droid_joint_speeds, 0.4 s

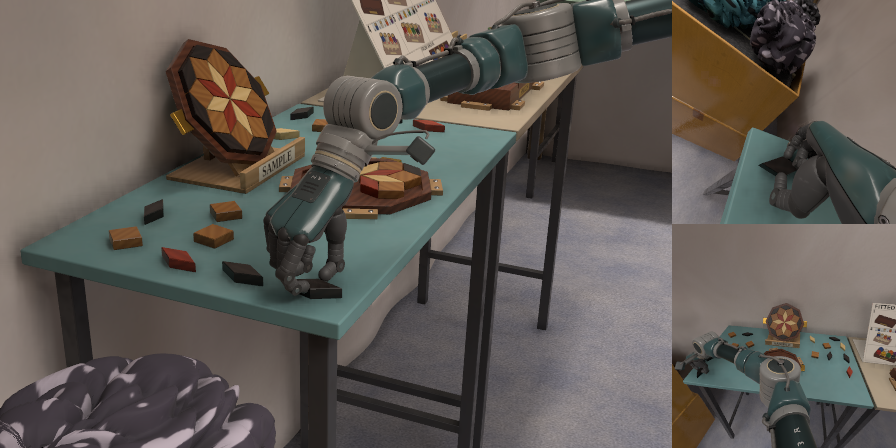R joints 75 -12 -89 53 81 -47 -9, 547 310 7, 0 0 -100, 30 95 0, 12, tips 17 27 107, 18 64 108, 7 44 74, -10 40 66, -22 39 59. Torso joints 646. Base. Camera 157 1147 479, 36 -85 -39, -92 -40 1

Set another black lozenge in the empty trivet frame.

[0.14, 0.07, -0.04, 0.17, 0.02, -0.03, 0.21, 1.00, 0.000, 0.006, -0.001, 0.001, -0.005, -0.002, 0.000, -0.001, -0.011, 0.000, 0.000, -0.012, 0.002, 0.003, -0.007, 0.001, 0.000, 0.000, 0.000]
